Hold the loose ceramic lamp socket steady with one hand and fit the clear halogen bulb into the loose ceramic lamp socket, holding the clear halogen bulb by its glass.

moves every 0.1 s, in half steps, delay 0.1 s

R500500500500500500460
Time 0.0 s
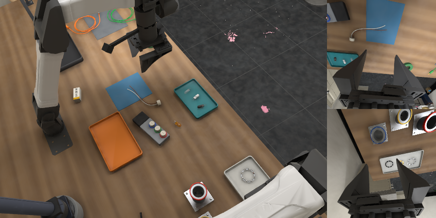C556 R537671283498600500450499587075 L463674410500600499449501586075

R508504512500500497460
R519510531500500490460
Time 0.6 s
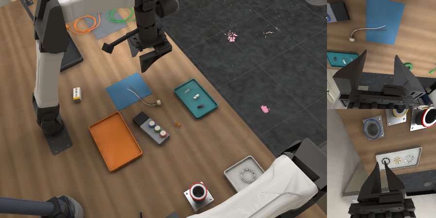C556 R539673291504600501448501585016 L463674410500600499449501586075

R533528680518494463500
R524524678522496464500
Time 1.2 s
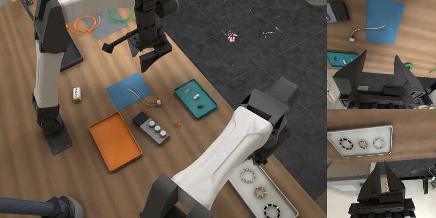C556 R540677328525595516440502580016 L463674410500600499449501586075

R470516675530500476500
R458514670532500477500
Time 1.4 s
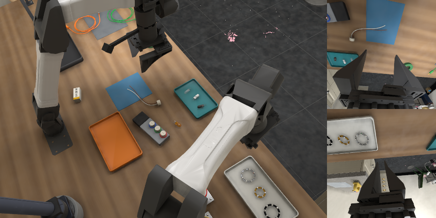C556 R537678341530593523439501579016 L463674410500600499449501586075

R448512667534500481500
R437512664535500482500
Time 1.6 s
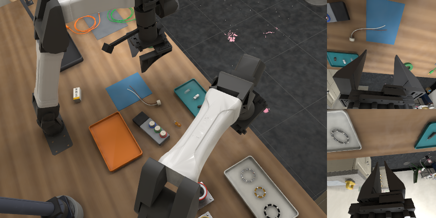C556 R533679352534589530437498578016 L463674410500600499449501586075

R429510662536500485500
R421510658537500487500
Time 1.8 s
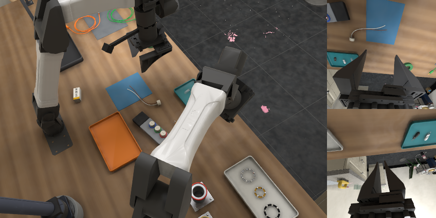C556 R527679363536586537435495576016 L463674410500600499449501586075

R414510655537500489500
R406512648538500492500
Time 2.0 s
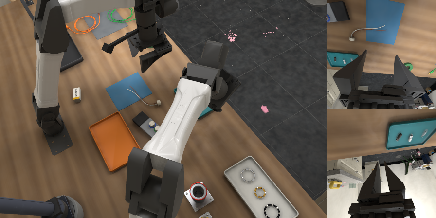C556 R520680374538581544433491574016 L463674410500600499449501586075

R408514634535502495500
R416516615531502497500
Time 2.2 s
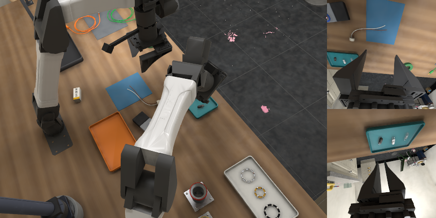C556 R512680384538577551432486572016 L463674410500600499449501586075

R436520587524504499500
R459522562
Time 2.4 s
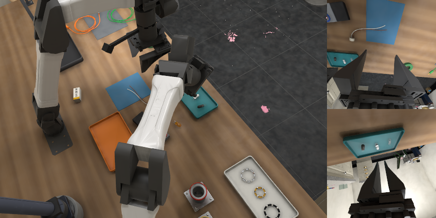C556 R506681390538574555431482570016 L463674410500600499449501586075

R480520540511506499500
hold
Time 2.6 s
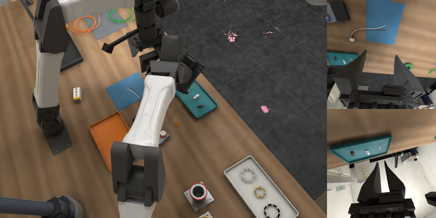C556 R500682395537572559431479569016 L463674410500600499449501586075

hold
hold
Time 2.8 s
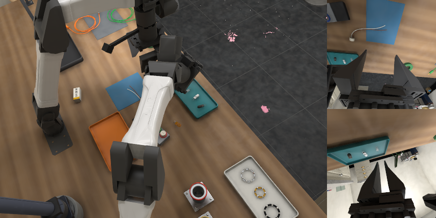C556 R500683396537571560431478569016 L463674410500600499449501586075

hold
R506512508503504500500
hold
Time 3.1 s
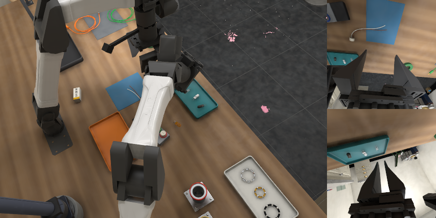C556 R500682397538570560431478569016 L463674410500600499449501586075

hold
R505514507
hold
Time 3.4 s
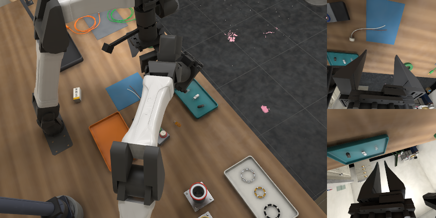C556 R500682397538570561431478569016 L463674410500600499449501586075

hold
R503528503498504499500
R501548498493504499500
R500562497488502495500
R501572493482498488500
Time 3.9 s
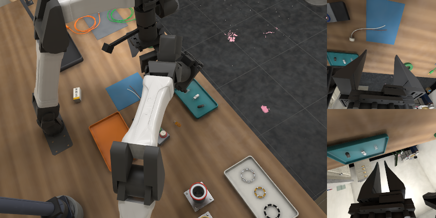C556 R500682397538570561431478569016 L463674410500600499449501586075

R501576493477494484500
R499562494478490482500
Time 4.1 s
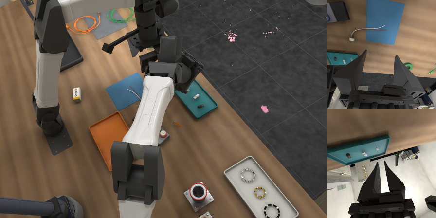C556 R500685397539570559432480570016 L463674410500600499449501586075

R497540497
hold
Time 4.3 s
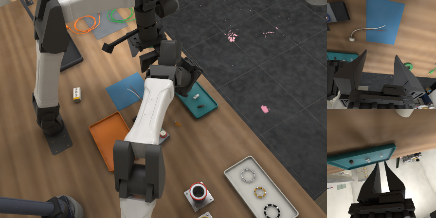C556 R500690397541572556430485570016 L463674410500600499449501586075

R501512496
hold
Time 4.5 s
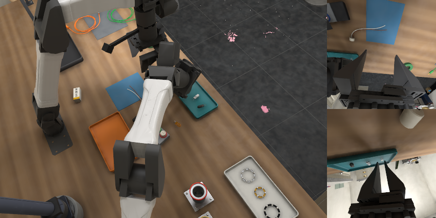C556 R499691397541572555428488569016 L463674410500600499449501586075

hold
hold
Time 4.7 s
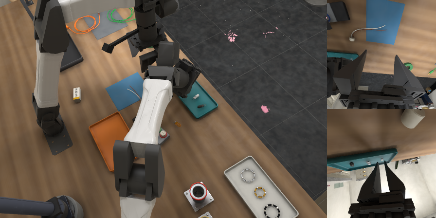C556 R500691397542572555428489568016 L463674410500600499449501586075

hold
R499520502497498500500
R498528506500498503500
R497532510
R495536512501496506500
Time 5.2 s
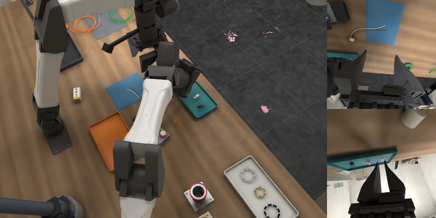C556 R500691397542572555428489568016 L463674410500600499449501586075

hold
hold
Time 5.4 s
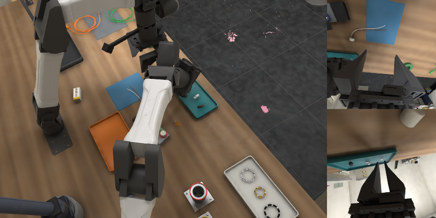C556 R500691397541572556428489568016 L463674410500600499449501586075

hold
hold
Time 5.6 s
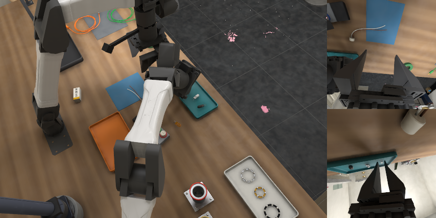C556 R499694397540573555427488568016 L463674410500600499449501586075

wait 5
R502504510503500500500
R505494509506500499500
R507490511
R505492509
hold
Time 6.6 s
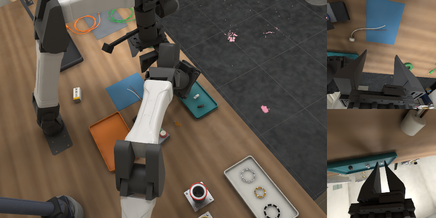C556 R500693397540573556427488568016 L463674410500600499449501586075

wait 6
R504494508506500499496
hold
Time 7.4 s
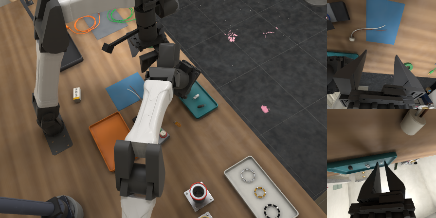C556 R500693397540573556427488568016 L463674410500600499449501586075

R504494508506500499497
R503496505503500500500
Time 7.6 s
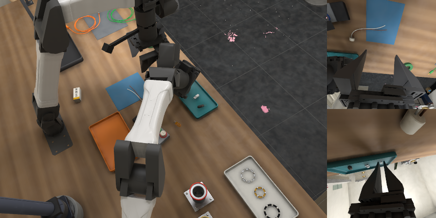C556 R500693398540572556427488568012 L463674410500600499449501586075

R503498500500500500497
hold
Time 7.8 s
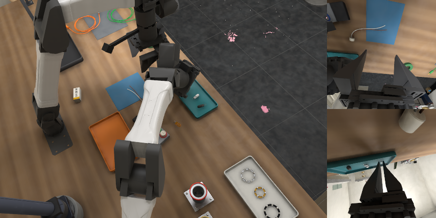C556 R500693398541571557427487568008 L463674410500600499449501586075

hold
hold
R505472497505500504500 L504498495503500497460
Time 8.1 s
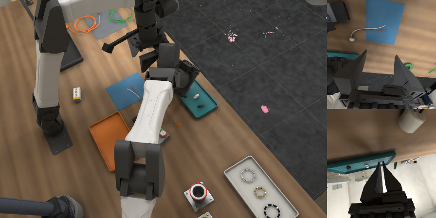C556 R500693398541571557427487568007 L463674410500600499449501586075

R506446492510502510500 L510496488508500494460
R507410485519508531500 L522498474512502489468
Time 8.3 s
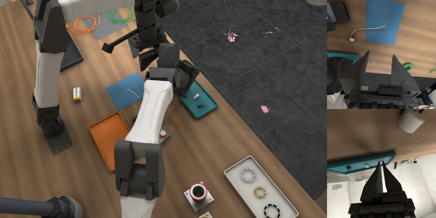C556 R500693398540571557427487568007 L463674410500600499449501586050

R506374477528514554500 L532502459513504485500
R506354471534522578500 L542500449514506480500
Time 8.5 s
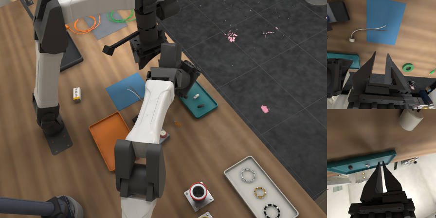C556 R500692397538572557428485568007 L463675409500600499450501586030

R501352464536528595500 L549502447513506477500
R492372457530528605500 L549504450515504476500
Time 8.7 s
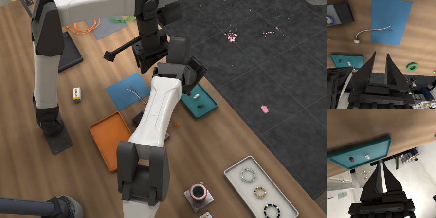C556 R503681396529573562436466569008 L466676404503600502453500588030

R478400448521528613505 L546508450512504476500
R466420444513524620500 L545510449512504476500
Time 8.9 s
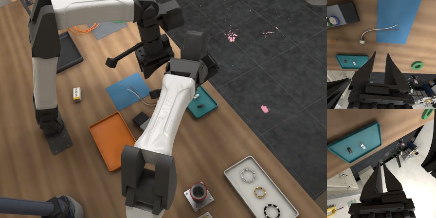C556 R505671393518571568451447569007 L469677399507600504455500589030

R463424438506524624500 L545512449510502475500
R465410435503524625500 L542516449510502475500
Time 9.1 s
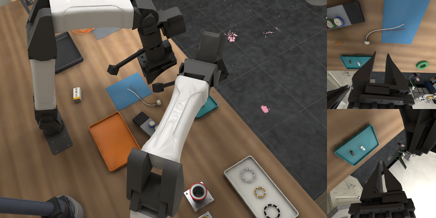C556 R506667390505572569470435570008 L472679395511599505457500590030

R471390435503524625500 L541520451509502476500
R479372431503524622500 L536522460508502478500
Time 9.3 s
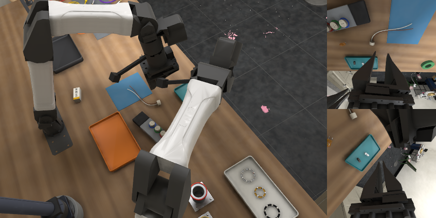C556 R505665386489572569493430571008 L474681391515599506459500591030

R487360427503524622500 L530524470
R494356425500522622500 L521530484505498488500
